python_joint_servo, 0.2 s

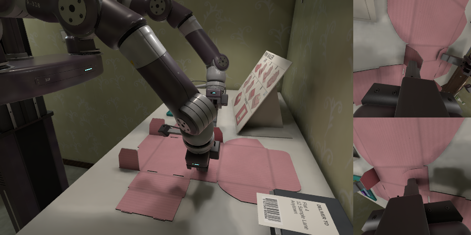R joints -2 72 20 49 43 47 -30, 566 -56 22, 0 50 -87, 0 -87 -50, 0. L joints 6 66 19 56 40 49 -35, 563 131 56, 1 -49 -87, 0 -87 49, 0. Torso joints 814. Base. Camera 647 -552 365, -27 89 -37, 96 28 -3
right.servo_j([-0.042, 1.260, 0.349, 0.852, 0.754, 0.817, -0.522])
right.gripper.move(0.000)
left.servo_j([0.101, 1.147, 0.334, 0.984, 0.697, 0.856, -0.610])
left.gripper.move(0.000)
torso.move(0.814)
base.move(0.000, 0.000, 0.000)

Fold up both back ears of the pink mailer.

right.servo_j([-0.045, 1.243, 0.350, 0.867, 0.736, 0.810, -0.506])
left.servo_j([0.049, 1.195, 0.335, 0.951, 0.731, 0.826, -0.593])
